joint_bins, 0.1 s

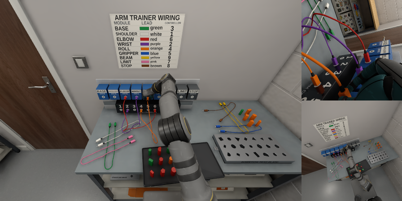R joints -30 47 -43 60 -105 -69 62, 634 173 181, 45 1 -89, -1 100 1, 2, tips 14 29 104, 14 50 105, 6 38 54. Torso joints 534. Base. Camera 25 159 667, 77 -1 -63, -1 -100 0

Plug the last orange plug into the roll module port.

128 128 128 128 128 128 128 0 128 129 128 128 128 128 128 128 128 128 128 128 128
